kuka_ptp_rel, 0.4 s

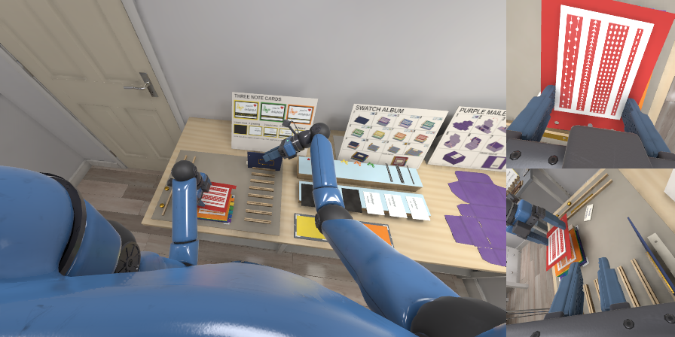R joints -9 33 69 56 -101 130, 571 48 206, -21 79 -57, 88 -9 -46, 22. L joints 16 -6 120 4 -107 -104, 398 288 101, 12 -4 -99, -99 0 -12, 87. Torso joints 730. Base. Head 11 57. Camera 99 14 843, 53 11 -84, 20 -98 0

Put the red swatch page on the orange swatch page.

R: PTP_REL {A1 3.72, A2 3.16, A3 -1.91, A4 -8.48, A5 -1.32, A6 -16.62}
L: PTP_REL {A1 -1.36, A2 -0.71, A3 -3.58, A4 -3.65, A5 -0.90, A6 3.43}
L: GRIP(70.0)
